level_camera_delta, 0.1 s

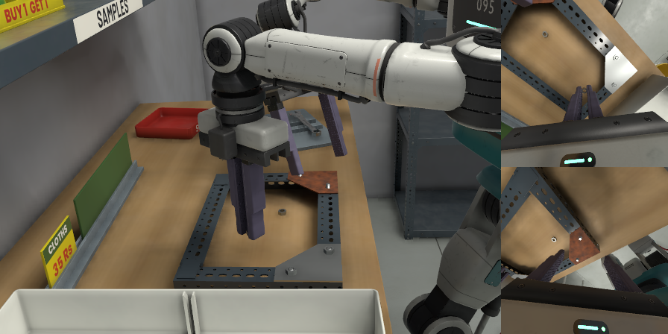R 92 404 921, 22 94 -27, 78 -1 62, 99. L -30 404 695, 1 100 0, 69 0 -72, 12. Base. Camera 478, -3 41 91, 100 7 0

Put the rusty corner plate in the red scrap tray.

R501503501499500501500 L498499495499503500488
